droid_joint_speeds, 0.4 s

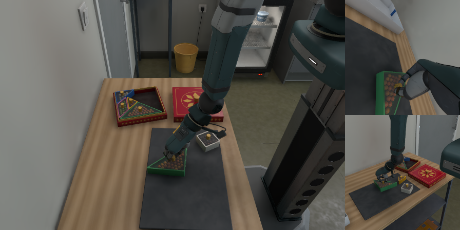R joints -19 69 106 -35 -20, 553 171 897, 14 -17 -98, 83 56 2, 3, tips 15 34 124, 16 59 126, 7 44 67. Torso joints 880. Base. Camera 604 692 1564, -6 -74 -67, -100 7 2

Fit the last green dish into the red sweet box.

[-0.01, -0.01, 0.00, 0.06, 0.68, 1.00, 0.000, 0.000, 0.000, 0.000, 0.000, 0.000, 0.000, 0.003, -0.005, 0.000, 0.000, 0.000, 0.000]
